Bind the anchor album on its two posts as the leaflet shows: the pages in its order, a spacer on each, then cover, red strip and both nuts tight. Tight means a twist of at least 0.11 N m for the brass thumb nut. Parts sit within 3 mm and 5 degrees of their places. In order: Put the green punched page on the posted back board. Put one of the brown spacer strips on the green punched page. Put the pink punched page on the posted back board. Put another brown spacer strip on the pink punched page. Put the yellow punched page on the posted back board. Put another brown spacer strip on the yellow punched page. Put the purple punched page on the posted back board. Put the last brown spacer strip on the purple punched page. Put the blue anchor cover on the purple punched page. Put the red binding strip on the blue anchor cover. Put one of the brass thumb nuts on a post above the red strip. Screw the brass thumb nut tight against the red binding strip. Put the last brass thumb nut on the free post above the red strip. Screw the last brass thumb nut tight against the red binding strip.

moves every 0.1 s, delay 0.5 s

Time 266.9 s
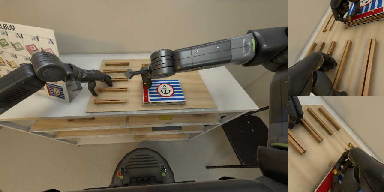C555 R506594332500600501476499597005t515533607i518560609m507545563r490543555l478542550e589526301 L451596325501600501431501427069t515495624i521411625m505411625r487411622l473408608e375564259 E497547

R501500499500525500500
R501501499499531500500e470496508
R501501499499529500500
R502501499499519499500
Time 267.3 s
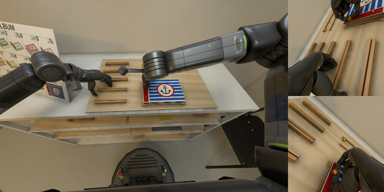C555 R507594331500600501493499600005t517533607i518559609m507545563r490543555l478542550e584524302 L451596325501600501431501427069t515495624i521411625m505411625r487411622l473408608e375564259 E497547

Rt508521486
hold
hold
R500500500500500500500
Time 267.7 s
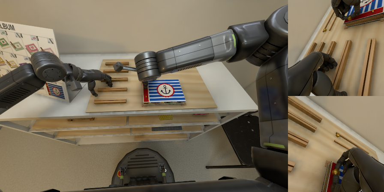C555 R506594331500600501520499598005t513533607i518560609m507545563r490543555l478542550e577523304 L451596325501600501431501427069t515495624i521411625m505411625r487411622l473408608e375564259 E497547

hold
hold
Rt504511494i502488494
R501499500500496500500t500499500i500499500
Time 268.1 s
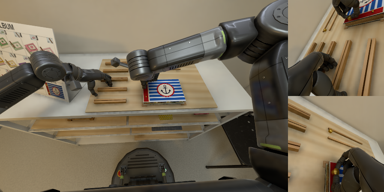C555 R507594330501600500536499593004t514533607i518559609m507545563r490543555l478542550e573523304 L451596325501600501431501427069t515495624i521411625m505411625r487411622l473408608e375564259 E497547

R501499500500476500500i500501500
R500499501499455500500t500498500i500502500e542502491
R501499500499444500500t500497501i500503500
R501499500500442501500t500496500i500504499m500500501r500500501l500499501
R500500500500447501500t501493500i499508499m500499505e540506485
R499499500500453501500t502495499m500499506r500497506l501497505
R499498500500457501500m500500506r500497507l501498506e518501491
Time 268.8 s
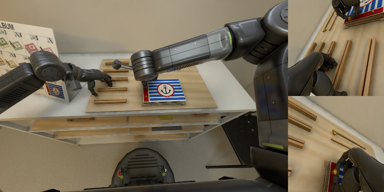C555 R507594331501600500516500599005t514532607i518560609m507545563r490543555l478542550e576523304 L451596325501600501431501427069t515495624i521411625m505411625r487411622l473408608e375564259 E497547

R499498500500460501500t502500500m500500506r500497507l501498506
R499497501501463501500i500500499m500500505r500500505l501500505
R499498501501464501500m500500504r500500502l501500502e504518503
R500500500500462501500r500500502l500500502
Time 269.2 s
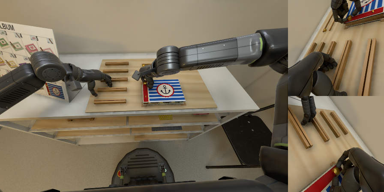C555 R507594332501600500444501583014t514526607i518566608m507544566r490543557l477541551e594526298 L451596325501600501431501427069t515496624i520411625m505412625r487411622l473408608e375564259 E497547

R499500499500460501500
R499500499500456500500
R499499499500450500500e474523516
R499499498500445500500
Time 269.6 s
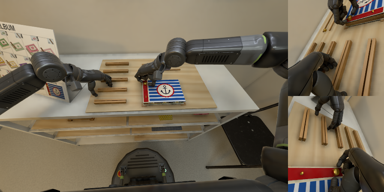C555 R506594333501600500409501541016t516525607i517569608m507544573r490540565l479539558e599529296 L451596325501600501431501427069t515495624i521411625m505411625r487411622l473408608e375564259 E497547

R499499498500442500500e453512519
R499499498500441500500
R500499498500441500500e443501514
R500499498500446499500
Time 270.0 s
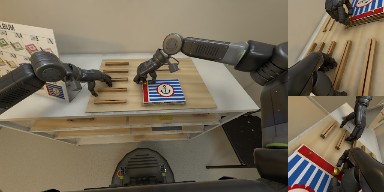C555 R506594333500600501401500485016t516525607i517569607m507544574r490540566l478539560e596540300 L451596325501600501431501427069t515496624i521411625m505411625r487411622l473408608e375564259 E497547

R500499499501466499500
hold
hold
hold
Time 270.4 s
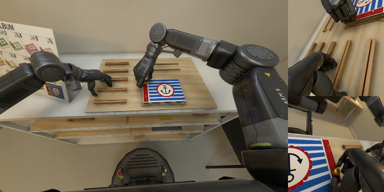C555 R504594332498600500452499412016t516525607i517569607m507544574r490540566l478539560e574546308 L451596325501600501431501427069t515496624i521411625m505411625r487411622l473408608e375564259 E497547

R501499499500500499500
R501500499
R501501499t501505499i501496499m500500499r500500499l501500499
Rt501502500i500498501m499500500r500501500l501500500
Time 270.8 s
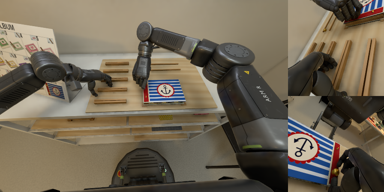C555 R504594332499600500480500402016t516525607i517569607m507544574r490540566l478539560e566546310 L451596325501600501431501427069t515495624i521411625m505411625r487411622l473408608e375564259 E497547

Rt501504500i500496501
Ri500496501m500500501r500500501
Ri500495500
Rt500502500i501494500
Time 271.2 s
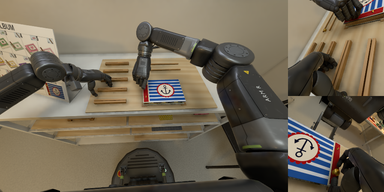C555 R504594332500600500480500402016t516525607i517569607m507544574r490540566l478539560e565546310 L451596325501600501431501427069t515495624i521411625m505411625r487411622l473408608e375564259 E497547

Rt500503500i501494500
Ri501494500
R500500500500502500500i500498499
R500500500501513500500t501508496i502490494m500499498r500500498l500501498
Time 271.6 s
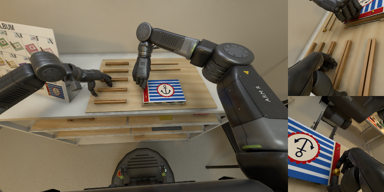C555 R504594332500600500480500402010t518529607i518564608m506544574r490540566l479539560e565546310 L451596325501600501431501427069t515495624i521411625m505411625r487411622l473408608e375564259 E497547

R501501501500525500500t502517491i504483489m500500497r500500497l500500497e523500497
R502500501500532500500t502521487i504479485m500500497
R501499501500533500500i504479486m500500497r500500497l501500497
R501500501500533501500t505521488m500500497r500500497
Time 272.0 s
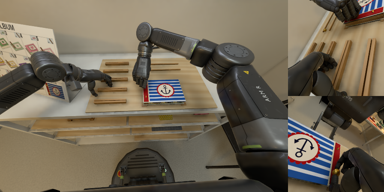C555 R504594332500600500480500402006t518531607i518560609m506544575r490540567l479539560e565546310 L451596325501600501431501427069t515495624i521411625m505411625r487411622l473408608e375564259 E497547

R501500502500531501500m500500497l501501498e530497492
R501500502500521501500m500500497r500500497l500500498
Rm500500497r500500497l500500498
hold
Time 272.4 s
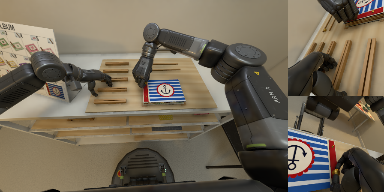C555 R504594332500600500448501414004t515533606i518558608m506544572r490540564l479539557e573546309 L451596325501600501431501427069t515495624i521411625m505411625r487411622l473408608e375564259 E497547

Rm500500497r500501497l500501498
hold
R501500501500507500500t507520487m500500497
R501500501500518500500
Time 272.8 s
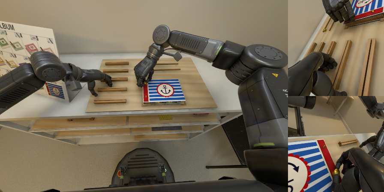C555 R504594333499600500422500437003t515533607i519559608m507544568r491540560l479539554e583545306 L451596325501600501431501427069t515495624i520411625m505411625r487411622l473408608e375564259 E497547

R501500501500526500500m500501498r499501499l500501499
R502500501500529500500e521491491
R501500501500524500500
hold
Rr500502499l500501500
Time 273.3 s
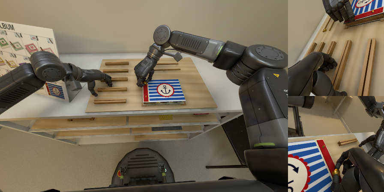C555 R505594333499600500420500440003t515533607i519559608m507544564r491541557l479540552e585545306 L451596325501600501431501427069t515495624i521411625m505411625r487411622l473408608e375564259 E497547

hold
hold
R501500501501516499500
R502500501500532499500
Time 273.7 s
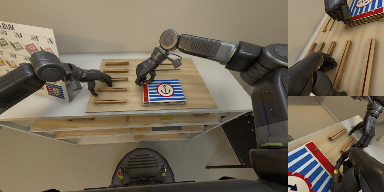C555 R505594333499600500404499471004t516533607i519559608m507545563r490541557l479541551e593542302 L451596325501600501431501427069t515495624i521411625m505411625r487411622l473408608e375564259 E497547

R502500501500540500500e517475487
R502500500500538500500
R502500500500524500500
R501500500500510500500
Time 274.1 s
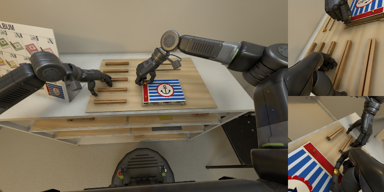C555 R505594333499600500403499474004t517533607i519559609m507545563r490543556l478542551e593542302 L451596325501600501431501427069t515495624i521411625m505411625r487411622l473408608e375564259 E497547

hold
hold
R501500501500514499500
R502500501500528499500e493472495
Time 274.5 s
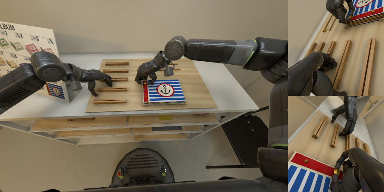C555 R506594333499600500402499521004t517533607i519559609m507545563r490543556l478542551e599534298 L451596325501600501431501427069t515495624i520411625m505411625r487411622l473408608e375564259 E497547

R502501500500535499500e494478497
R502501500500537499500
R502500500500529499500
R502500500500515499500
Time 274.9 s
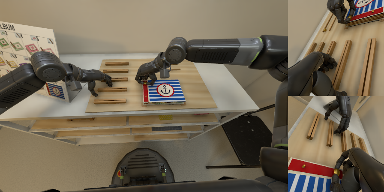C555 R506594333499600500404499529005t516533607i519559609m507545563r490543556l478542551e599532297 L451596325501600501431501427069t515495624i521411625m505411625r487411622l473408608e375564259 E497547

hold
hold
R503501500499516499500t507521486i504478485
R503501500499531500500
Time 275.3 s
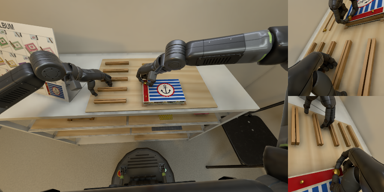C555 R506593332499600500425499566005t516533607i519560609m507545563r490543556l478542551e597524296 L451596325501600501431501427069t515495624i521411625m505411625r487411622l473408608e375563259 E497547

R503500499500539499500
R504501500500538499500
R505501501500526499500
hold
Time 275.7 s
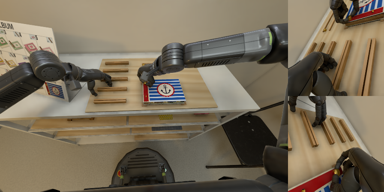C555 R506593332500600501434499575005t516533607i519560609m507545563r490543556l478542551e596523296 L451596325501600501431501427069t515495624i521411625m505411625r487411622l473408608e375563259 E497547

hold
hold
Rt503512494i502489494
Rt501500500i500499500
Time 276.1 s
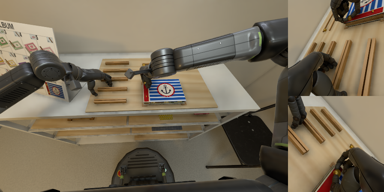C555 R506593331500600501473499596005t514533607i519560609m507545563r490543556l478542551e588521299 L451596325501600501431501427069t515495624i521411625m505410625r487411622l473408608e375563259 E497547

Rt500499500i500501500
Rt499498500i499502500
Rt499497500i499503500
Rt499496500i499505499m500499502r500499502l500499501
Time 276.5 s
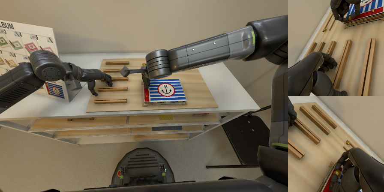C555 R506593331500600501482499598004t518532607i519559609m507545563r490543556l478542551e586521300 L452596325501600501431501427069t516494624i521411625m505410625r487411622l473408608e375563259 E497547

Rt499493501i499508499m500499505r500498505l501498504
Rt499496500m500499506
Rt499498499m500500506r500499505l501499505
Rm500500506r500499505l501499504
R500499499500489500500i500500499m500500505r500499505l501499504
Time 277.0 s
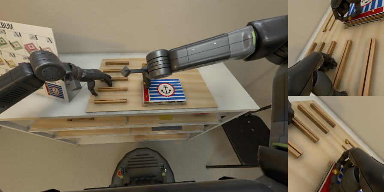C555 R507594331500600501483499599008t518530607i518561609m507545563r490543556l478542551e586521300 L451596325501600501432501427069t515495624i520412625m505411625r487411622l473408608e375563259 E497547

R500498499500470500500e523505492
R500498500500457500500m500500502
R501498501500456500500e526501488
R500500500500458501500
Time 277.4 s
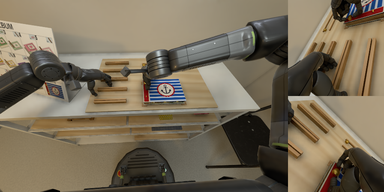C555 R507594331500600501483500599016t517525607i517569608m507544569r490541561l478540555e586521300 L451596325501600501431501427069t515495624i520412625m505411625r487411622l473408608e375563259 E497547

R499498501500461501500
R499499500500464501500
R499499500500464500500e507534506
R499499500500461500500e505554510
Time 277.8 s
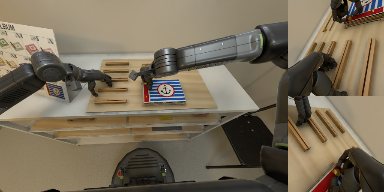C555 R507594332501600500451500587016t517525606i517569607m507544574r490540566l479539559e593523298 L451597325501600501431501427069t516495624i521411625m505411625r487411622l473408608e375564259 E497547

R500500500500457500500e495558513
R500500499500453500500
R499499499500450500500
R498499499500449500500
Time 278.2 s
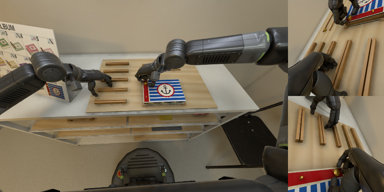C555 R506594333500600500412500548016t517525606i517569607m507544574r490540566l479539559e598526296 L451596325501600501431501427069t515495624i520411625m505411625r487411622l473408608e375564259 E497547

R498499498500449500500
R499499498500463500500
R500499499500482500500
hold
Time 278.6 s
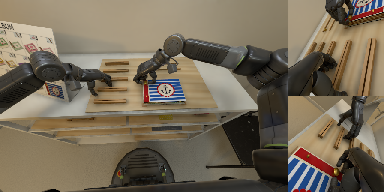C555 R506594333500600500400500491016t517525606i517569607m506544574r490540566l479539559e596546300 L451596325501600501431501427069t515495624i520412625m505411625r487411622l473408608e375563259 E497547

hold
hold
R501500499t500503500i500497500
R502501499t500504499i500497499e502497499
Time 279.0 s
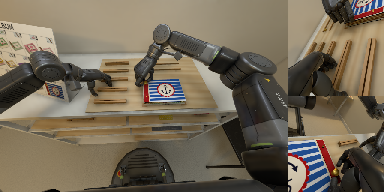C555 R504594333499600500426499433016t517525606i517569607m507544574r490540566l479539559e582551306 L451596324501600501431501427069t516495624i521411625m505411625r487411622l473408608e375563259 E497547

Rt500502500i500499500
Rt500503500i500496501
hold
Rt500503500i500496500
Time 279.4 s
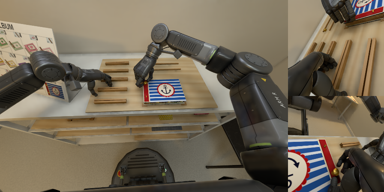C555 R504594333499600500429500430016t517525606i517569607m506544574r490540566l479539559e581551307 L451596325501600501431501427069t515495624i521411625m505411625r487411622l473408608e375563259 E497547

Ri501495500
Rt501502500i501495500
Rt501499500i501495500
Rt501505498i501494497m500500499r500500499
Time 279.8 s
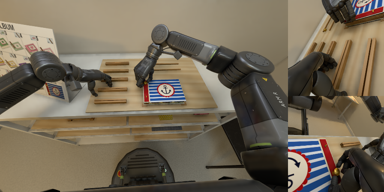C555 R505594333500600500429500430011t517529606i517565608m507544574r490540566l479539559e581550307 L451596325501600501431501427069t515495624i521411625m505411625r487411622l473408608e375564259 E497547

Rt501513494i502487492m500500497r500500497l500500498
Rt502521489i504481487
Rt502521488i504481487m500500497r500500497l501500497
R501500500500502500500i504480487m500500497r500500497
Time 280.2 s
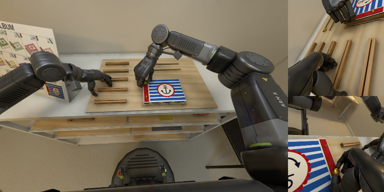C555 R505594333500600500429500430006t517531606i518560608m507544574r490540566l479539559e581550307 L451596325501600501431501427069t515495624i521411625m505411625r487411622l473408608e375564259 E497547

R501500500500511500500m500500497l501501498
R501500500500522500500i504479486m500500497r500500497l500500498
R502500500500528500500m500500497r500500497l500500498
R502500500500528500500e525495490
R501500501500519500500t506521487m500500497r500501497l500501498
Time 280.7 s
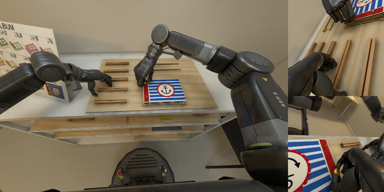C555 R505594333500600500429500430004t518533606i518559608m507544571r490540563l479539557e581550307 L451596325501600501431501427069t515495624i521411625m505411625r487411622l473408608e375564259 E497547

hold
Rm500500497l500501498
R501500501501501500500
Rt508521487m500501498r499501499l500501499
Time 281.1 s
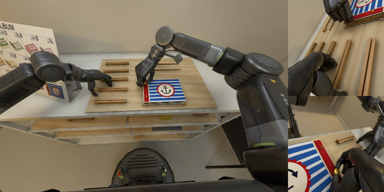C555 R505594333500600500414500450004t515533607i519560609m507544567r491540560l479540555e588550305 L451596325501600501431501427069t515495624i520411625m505411625r487411622l473408608e375564259 E497547

hold
R501500502500509500500
R501501502500524500500t509521487r500502499
R501500501501527500500
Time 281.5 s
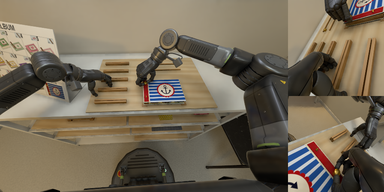C555 R506594333500600500407500464004t513533607i519560609m507544564r491541557l479541552e591549303 L451596325501600501431501427069t515495624i520411625m505411625r487411622l473408608e375564259 E497547

R502500500501516500500
hold
hold
R501500499500511500500e507492496
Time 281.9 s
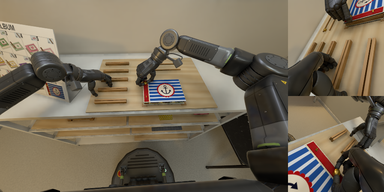C555 R506594333500600500405499468004t513533607i519560609m507545563r490542556l478541551e592549303 L451596325501600501431501427069t515495624i521411625m505411625r487411622l473408608e375564259 E497547

R502500499500522500500
R502500499500528500500
R502500500500526500500
R502500500500518500500
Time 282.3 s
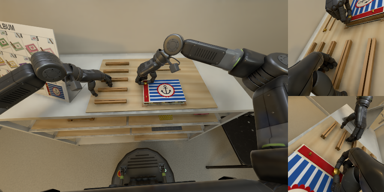C555 R506594333499600501400500491003t515534606i519559609m507545563r490543556l478542551e597548300 L451596325501600501431501427069t516495624i521411625m505411625r487411622l473408608e375564259 E497547

Rt512521487i504480486l500500499
R502500501
hold
hold
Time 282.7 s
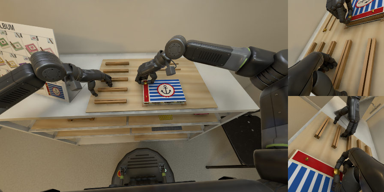C555 R506594333500600500401500514003t513534606i519559609m507545563r490543556l478542551e600544298 L451596325501600501431501427069t516495624i521411625m505411625r487411622l473408608e375564259 E497547

R503500502500512500500
R503500502500523500500t513522486
R503500502501528499500e499483498
R504500503501527499500
